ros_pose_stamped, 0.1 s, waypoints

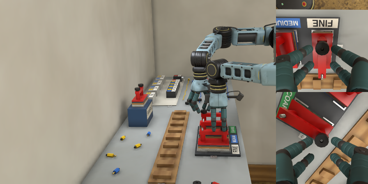R 445 85 104, 0 -1 -100, 84 55 -1, 33, tips 18 -24 131, 19 25 131, -19 25 131, -19 -24 131. L 374 320 104, 0 0 -100, 1 100 0, 33, tips 19 24 131, 19 -25 131, -19 -24 131, -19 25 131. Base. Camera 393 1741 596, 19 -95 -24, -98 -18 -6
right_pose: {position: {x: 0.4446, y: 0.0846, z: 0.1035}, orientation: {x: 0.474, y: 0.880, z: -0.003, w: 0.000}}
right_gripper: {position: 0.0330}
right_thumb: {thumb_x: 0.0184, thumb_y: -0.0245, thumb_z: 0.1307}
right_index: {index_x: 0.0186, index_y: 0.0247, index_z: 0.1312}
right_middle: {middle_x: -0.0186, middle_y: 0.0245, middle_z: 0.1309}
right_ring: {ring_x: -0.0186, ring_y: -0.0242, ring_z: 0.1307}
left_pose: {position: {x: 0.3736, y: 0.3198, z: 0.1036}, orientation: {x: -0.004, y: -1.000, z: 0.000, w: 0.001}}
left_gripper: {position: 0.0328}
left_thumb: {thumb_x: 0.0186, thumb_y: 0.0245, thumb_z: 0.1310}
left_index: {index_x: 0.0186, index_y: -0.0245, index_z: 0.1312}
left_middle: {middle_x: -0.0186, middle_y: -0.0240, middle_z: 0.1311}
left_ring: {ring_x: -0.0186, ring_y: 0.0246, ring_z: 0.1309}
base: {forward: 0.0000, left: 0.0000, turn_left: 0.000}

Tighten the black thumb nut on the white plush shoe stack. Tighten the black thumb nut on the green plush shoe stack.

right_pose: {position: {x: 0.4471, y: 0.0868, z: 0.1036}, orientation: {x: 0.383, y: 0.924, z: -0.004, w: 0.000}}
right_gripper: {position: 0.0332}
right_thumb: {thumb_x: 0.0184, thumb_y: -0.0243, thumb_z: 0.1307}
right_index: {index_x: 0.0186, index_y: 0.0255, index_z: 0.1312}
right_middle: {middle_x: -0.0186, middle_y: 0.0248, middle_z: 0.1310}
right_ring: {ring_x: -0.0186, ring_y: -0.0239, ring_z: 0.1308}
left_pose: {position: {x: 0.3738, y: 0.3232, z: 0.1035}, orientation: {x: 0.094, y: -0.996, z: 0.001, w: 0.001}}
left_thumb: {thumb_x: 0.0186, thumb_y: 0.0243, thumb_z: 0.1310}
left_index: {index_x: 0.0186, index_y: -0.0243, index_z: 0.1311}
left_middle: {middle_x: -0.0186, middle_y: -0.0244, middle_z: 0.1313}
left_ring: {ring_x: -0.0186, ring_y: 0.0242, ring_z: 0.1310}
base: {forward: 0.0000, left: 0.0002, turn_left: 0.000}
